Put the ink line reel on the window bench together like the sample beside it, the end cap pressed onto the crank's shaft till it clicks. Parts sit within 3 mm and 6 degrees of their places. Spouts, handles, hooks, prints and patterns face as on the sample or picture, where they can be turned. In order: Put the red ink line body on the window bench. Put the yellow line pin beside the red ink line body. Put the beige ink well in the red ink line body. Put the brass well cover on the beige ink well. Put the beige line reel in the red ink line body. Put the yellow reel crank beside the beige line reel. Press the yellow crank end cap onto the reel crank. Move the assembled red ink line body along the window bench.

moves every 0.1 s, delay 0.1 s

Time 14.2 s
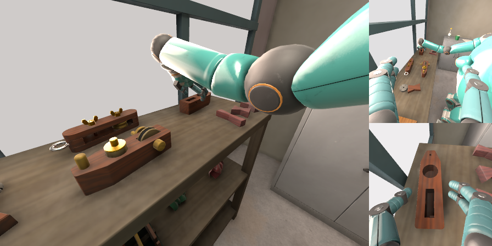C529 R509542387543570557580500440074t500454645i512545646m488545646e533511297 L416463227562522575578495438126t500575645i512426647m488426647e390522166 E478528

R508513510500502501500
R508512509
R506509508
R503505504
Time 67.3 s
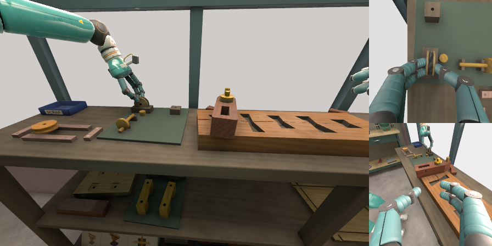C529 R574513302424543548553500585037t500472645i512526646m488526646e589523215 L454539375542591495486501401013t500515645i512485647m488485647e395479312 E533528

L500469500
L500466499
L500466499
L502466499499500500500
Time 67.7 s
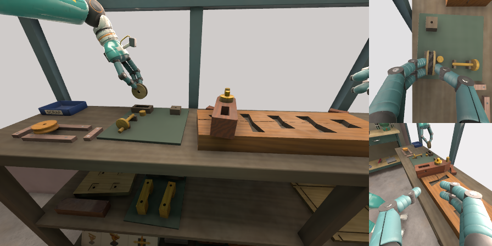C529 R574513302424543548553500585037t500472645i512526646m488526646e589523215 L453525375541591495486501401013t500515645i512485647m488485647e394473312 E533528

L504468498499498500500
L511475492498494501500
L520483485497490502500
L526490481496486503500
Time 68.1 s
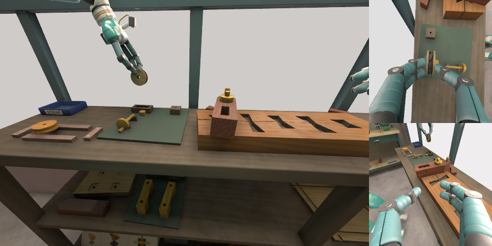C529 R574513302424543548553500585037t500472645i512526646m488526646e589523215 L457514373540591495492498400013t500515645i512485647m488485647e394469312 E533528

L530496478495484503500
L531498477495483503500
L531497477495483503500
L531497477495483503500
